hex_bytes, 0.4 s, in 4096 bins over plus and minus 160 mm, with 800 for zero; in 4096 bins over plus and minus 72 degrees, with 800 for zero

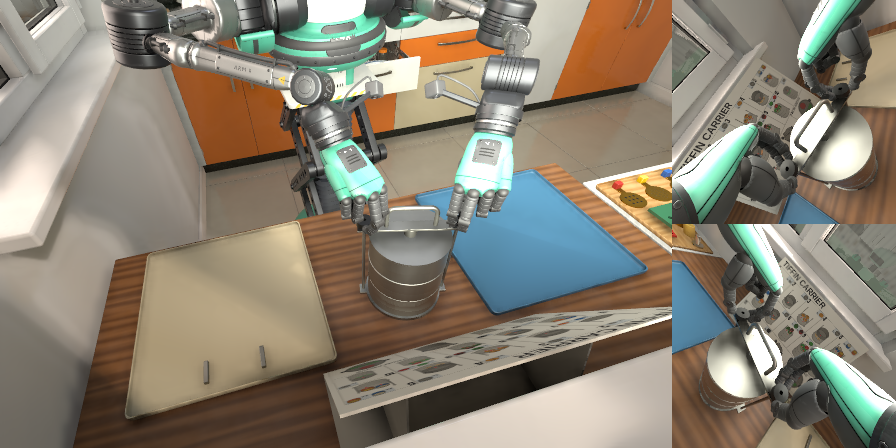R 28 417 431, 0 100 0, 57 0 -82, 21, tips 14 28 125, 24 63 126, 6 64 126, -10 41 59, -21 41 54. L 189 417 431, 1 100 0, 41 0 91, 21, tips 15 -28 124, 24 -64 125, 6 -63 126, -10 -41 59, -22 -41 54. Base. Camera 624, -3 70 71, 100 5 0

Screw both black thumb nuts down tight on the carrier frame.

7E97FD7FC801801CA4F058028127F67FB7F37FE8008008008008008008008008007FF8027F4806808ADCEFE8008008008008008008008008008017F87F47FE7FB7F4800800800
